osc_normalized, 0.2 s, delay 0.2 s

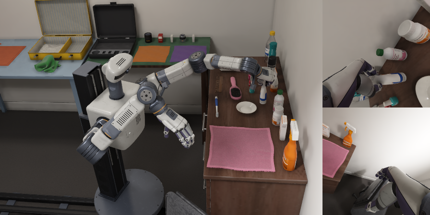R 543 -287 315, 0 0 -100, 100 1 0, 85, tips 15 -4 124, 21 96 126, 4 98 125, -12 98 122, -28 98 106. L 687 457 139, -22 51 -83, -92 -38 0, 10, tips 15 -31 124, 21 -57 126, 4 -55 125, -13 -51 122, -28 -52 109. Base. Camera 1038 -1205 1240, -42 69 -60, 88 46 -8

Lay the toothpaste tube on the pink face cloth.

[0.038, 0.161, -0.167, -0.003, 0.000, 0.061, -0.04, 0.000, 0.049, 0.001, 0.000, -0.046, 0.000, 0.000, -0.046, 0.000, 0.000, -0.046, 0.000, -0.003, -0.047, 0.003, -0.017, -0.238, 0.084, -0.141, -0.063, 0.000, 1.00, 0.000, 0.000, 0.000, 0.000, 0.000, 0.000, 0.000, 0.000, 0.000, 0.000, 0.000, 0.000, 0.000, 0.000, 0.000, 0.000, 0.000, 0.000]
